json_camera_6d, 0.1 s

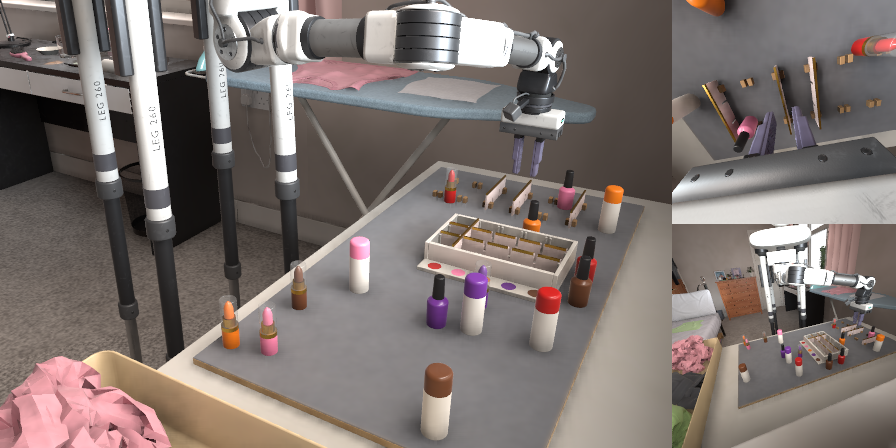R 380 -112 1274, 0 90 43, -86 -22 46, 24. Base. Camera 540, 0 -90 -43
{"arm": {"position": [0.380, -0.112, 1.274], "rotation": [-0.513, 0.371, -0.774, -0.859, -0.223, 0.462], "gripper": 0.024}, "base": [0.000, 0.000, 0.000]}

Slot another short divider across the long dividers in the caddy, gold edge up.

{"arm": {"position": [0.382, -0.098, 1.283], "rotation": [-0.513, 0.376, -0.772, -0.858, -0.219, 0.464], "gripper": 0.024}, "base": [0.000, 0.000, 0.000]}
